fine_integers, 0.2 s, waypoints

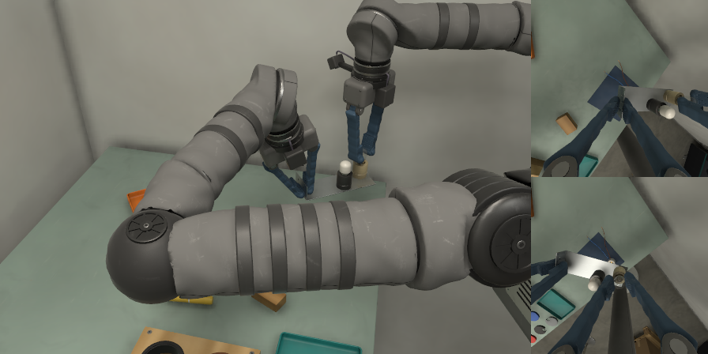R 449 231 203, 0 -1 -100, 58 -82 1, 21. L 407 359 162, 24 -29 -93, 10 -94 32, 1. Camera -326 551 733, 80 -13 -59, -17 -99 -1
44899,23143,20306,29859,9485,-9,2059,40665,35946,16195,28069,1937,3165,112

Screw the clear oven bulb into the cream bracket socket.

44874,23041,20306,31293,-617,62,1666,40668,35965,16249,28031,1966,3158,26
